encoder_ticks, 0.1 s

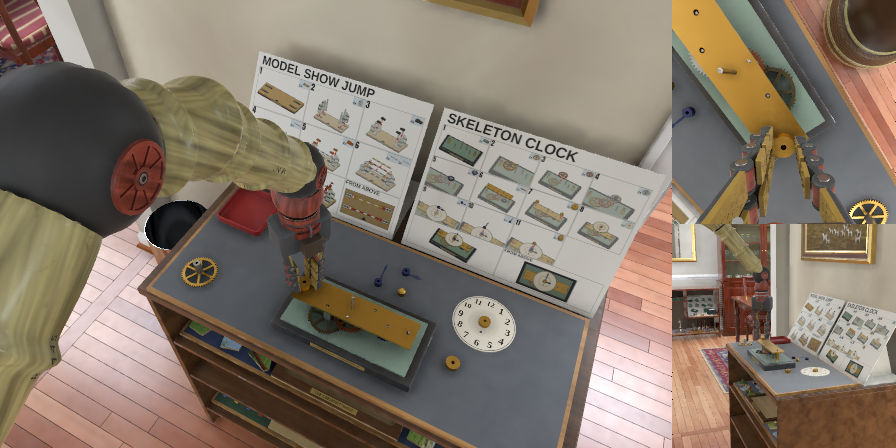R joints -4 25 33 81 0 40 127, 646 46 113, 1 0 -100, -84 54 -1, 23. Torso joints 259. Base. Camera 200 -225 895, 58 27 -77, 44 -90 1
2000,2330,2423,2970,2049,2505,3489,23,259,0,0,2048

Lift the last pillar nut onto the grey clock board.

1999,2334,2422,2967,2046,2510,3156,17,259,0,0,2048
